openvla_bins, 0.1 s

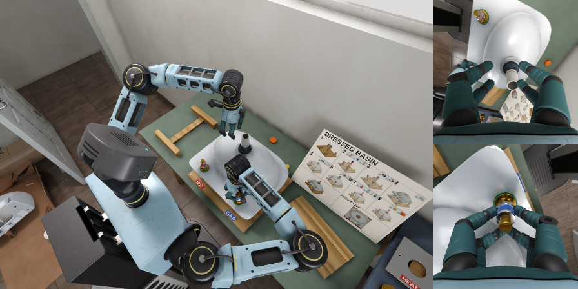R 85 203 906, 7 59 81, -97 22 -8, 20, tips 17 -18 130, 19 18 131, -19 6 126, -19 -4 126. L 60 -57 843, 7 58 81, 44 -74 50, 40, tips 19 28 131, 19 -28 131, -19 -29 131, -19 28 131. Base. Camera 1013, -7 -58 -81

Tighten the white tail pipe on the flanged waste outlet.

128 128 128 128 128 128 12 128 128 128 128 128 128 128 128 128 128 128 128 135 127 128 125 106 98 92 128 128 128 128 128 128 128 128 128 128 128 128 128 128 128
